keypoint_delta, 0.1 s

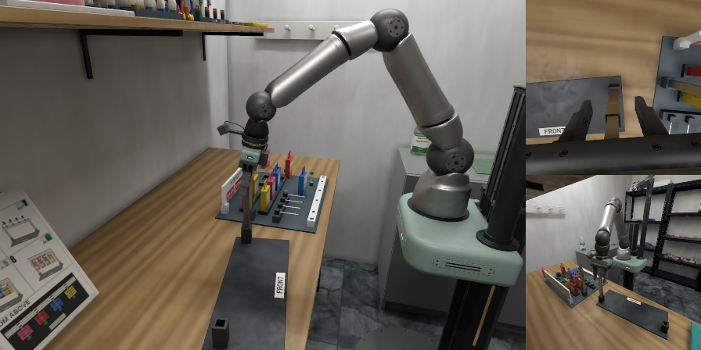R -45 387 856, -19 98 2, 9 0 100, 56. Base. Camera 573, 0 38 92, 100 -1 0

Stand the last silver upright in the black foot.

R501500500499500495500499504 B500500500
